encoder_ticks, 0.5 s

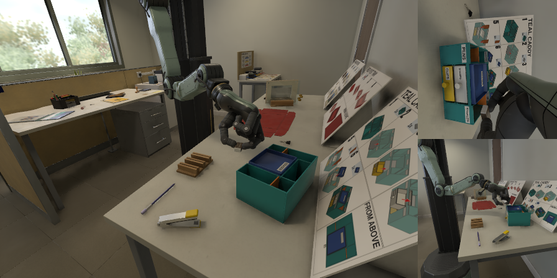R joints -63 12 97 -4 -53 -55, 405 564 914, 69 17 -70, -22 97 1, 6, tips 22 38 128, 24 71 131, 8 54 76, -13 52 68. Torso joints 686. Base. Camera 820 756 1154, -75 -52 -41, -55 84 -7
1329,2187,3150,2008,1447,1423,6,22,38,128,24,71,131,8,54,76,-13,52,68,686,0,0,2048

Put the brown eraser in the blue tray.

1331,2273,3029,2261,1453,1141,0,23,43,126,25,65,128,8,54,76,-13,51,68,686,0,0,2048
